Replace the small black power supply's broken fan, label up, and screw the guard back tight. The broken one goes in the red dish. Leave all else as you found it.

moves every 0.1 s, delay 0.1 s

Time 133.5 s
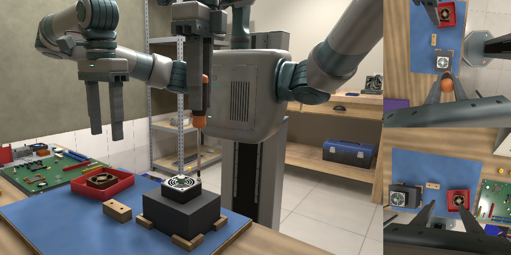C512 R453543407500600500423500564074e400483472 L506522380500600500524500597029e590453365

L501498501500428501500
L500499501499428500500e499473521
L500500502500429500500
L500502502500429500500e496474522
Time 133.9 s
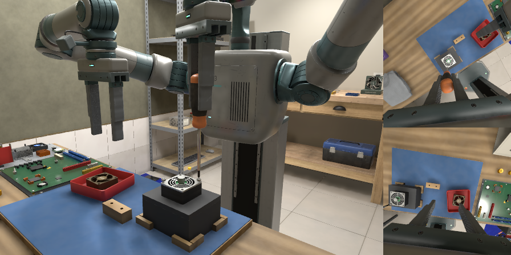C512 R453543407500600500423500564074e400483472 L506522380500600500439500579029e590443372

L500503501500429500500
L501503501500428500500e493474527
L501502501500428500500
L501502501499436500500
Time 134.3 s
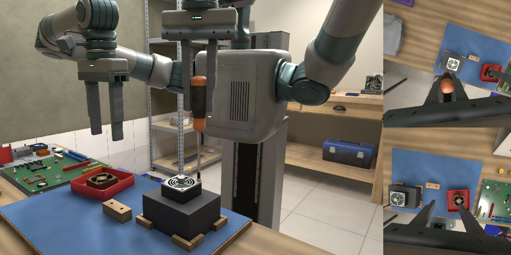C512 R453543407500600500423500564074e400483472 L506523380500600500400500501029e589434382

L501503501499477500500e496502498
L501502501500524500500
L501502500500556500500e504531466
L502502499501569500500
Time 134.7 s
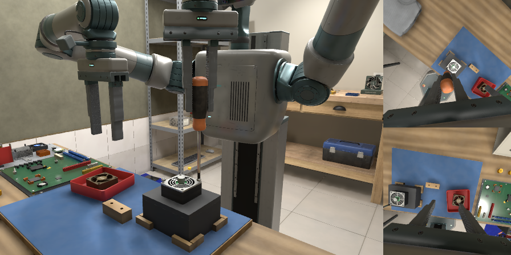C512 R453543407500600500423500564074e400483472 L506523381500600499400500506029e589436379

L501502500500572500500e502531471
R501499501 L501502500500573500500
L501502500500573500500e499529476
L501502499500573500500
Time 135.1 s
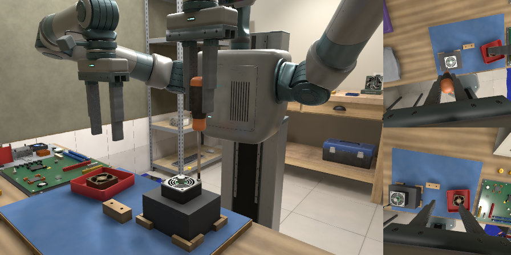C512 R453543407500600500423500564074e400483472 L506523381500600500441501581029e590446369

L501502499500573500500e498528479
L501502499500573500500
L501502500500573500500e496527482
L501502500500573500500
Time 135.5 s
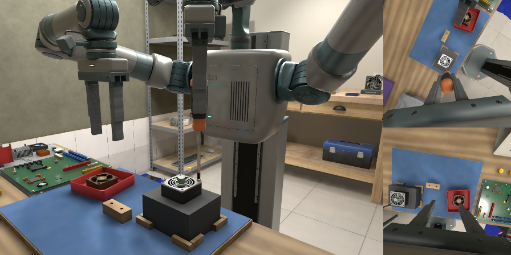C512 R453543406500600500423500564074e400483472 L506523380501600500527500596029e589456363

L500502500500569500500e496524486
L500502500500565500500e497518490
L500502500501565500500e497517491
L500502500500568500500
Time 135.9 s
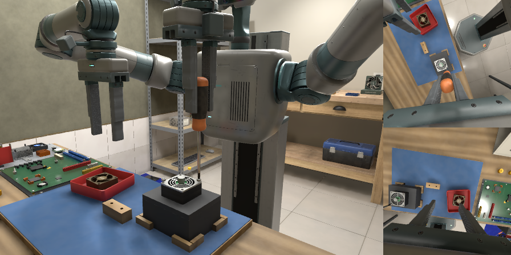C512 R453543407500600500423500564074e400483472 L506523380501600499589500546029e588462359

L500502500500571500500e495524488
L501502500501572500500
L501502500501573500500e494525488
L501502501501573500500
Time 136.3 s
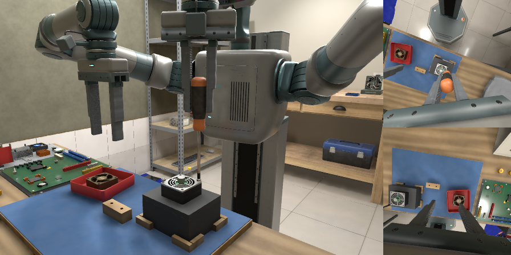C512 R453543406500600500423500564074e400483472 L506523380500600500592499461029e586469356

L501502501500573500500e493524490
L501502501500573500500
L501502501501560500500
L501502500501536500500
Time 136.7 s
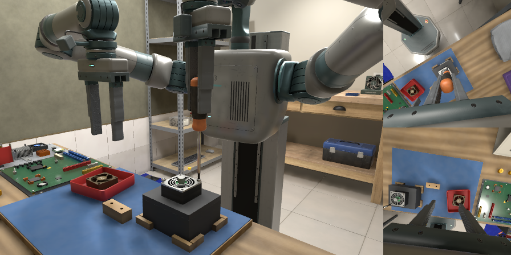C512 R453543407500600500423500564074e400483472 L506523380500600499530499405029e583477353

hold
hold
hold
hold
L501498501e500498501
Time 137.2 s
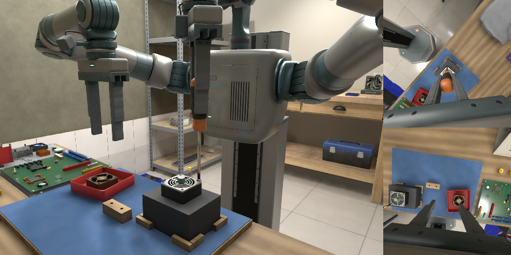C512 R453543407500600500423500564074e400483472 L506523380500600500518500402029e583478352

L501494501500497500500
L501493501500476500500
L501494501500452500500e505486505
L501497500500435500500e507481507
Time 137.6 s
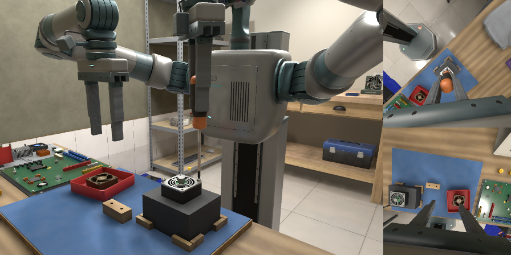C512 R453543406500600500423500564074e400483472 L506522380500600500543500410029e583475353

L501499500500430501500
L501499500499429501500e507480508
L501499501500429500500
L501498501500428500500e505479510
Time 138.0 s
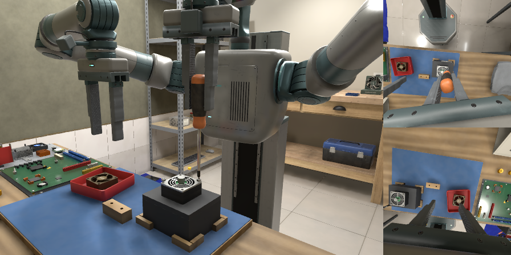C512 R453543406500600500423500564074e400483472 L506522380500600500597500476029e587467356

L501499501500428500500
L501498501500428500500e505478512
L501499501500429500500
L501498501500429500500e503476514
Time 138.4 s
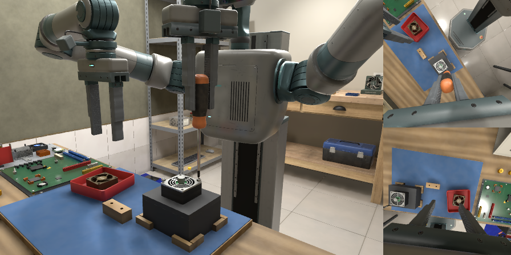C512 R453543406500600500423500564074e400483472 L506522380500600500579500561029e589459361

L501499501499429500500
L501499501500428500500e502475517
L501499501500428500500
L500498501500428501500e501476519
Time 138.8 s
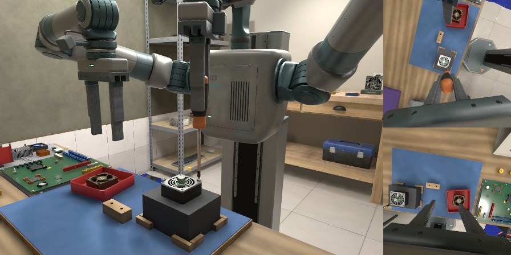C512 R453543407500600500423500564074e400483472 L506522380500600500501500600029e590450367

L500499501500429500500
L501500502500429500500e497474521
L501502502500429500500
L501503501499428500500e495473525
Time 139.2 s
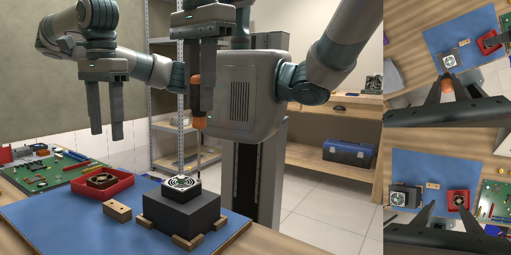C512 R453543406500600500423500564074e400483472 L506522380500600500423500564029e590441374

L500503501499428500500
L500502501500428500500e491474529
L500502501499437500500
L501503501499477500500e497501499
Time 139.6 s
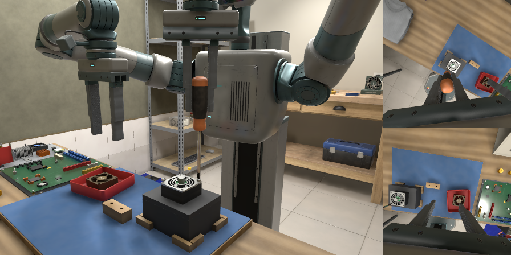C512 R453543407500600500423500564074e400483472 L506523380500600500402500481029e588431384

L501502501499524500500
L502502499500556500500
L502502499501569500500e504533467
L502502499501572500500
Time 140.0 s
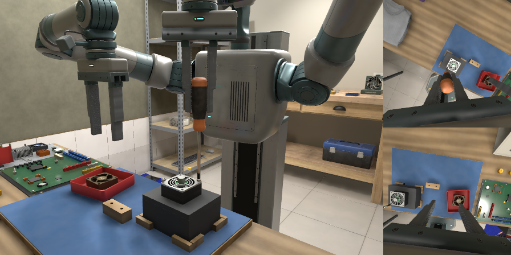C512 R453543406500600500423500564074e400483472 L506523381500600500404500527029e590439376

L501502500500573500500e500530474
L501502500500573500500
L501502500500573500500e498529478
L501502499500573500500
